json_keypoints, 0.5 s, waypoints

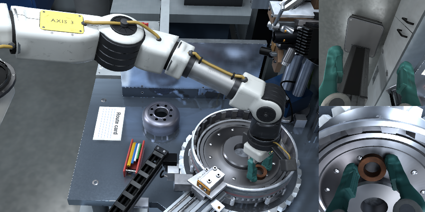R 58 -746 78, -11 -9 -99, -64 77 0, 34. L 403 -7 274, 0 0 -100, 0 -100 0, 72. Camera -452 -528 785, 71 2 -71, 3 -100 1
{"right": {"points": [71.3, -735.1, 196.4, 75.7, -767.1, 77.6, 40.7, -725.4, 77.6]}, "left": {"points": [402.7, -6.9, 394.1, 402.5, -52.6, 274.0, 402.6, 39.4, 274.2]}}

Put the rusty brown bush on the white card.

{"right": {"points": [73.5, -729.1, 227.9, 73.1, -755.5, 109.2, 47.5, -724.9, 109.2]}, "left": {"points": [402.6, -6.4, 394.1, 402.5, -52.3, 274.1, 402.6, 39.7, 274.2]}}
